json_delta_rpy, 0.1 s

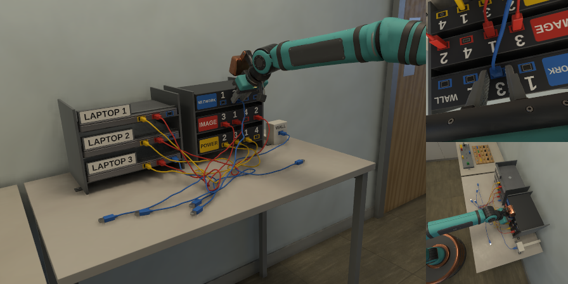R 838 198 226, 75 12 -66, -16 99 0, 28. Camera -329 789 471, 88 -37 -30, -40 -92 -5

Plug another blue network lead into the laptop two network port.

{"arm": {"position": {"x": -12.7, "y": 7.2, "z": 4.4}, "rotation": {"roll": -0.1, "pitch": 0.5, "yaw": 0.5}}}
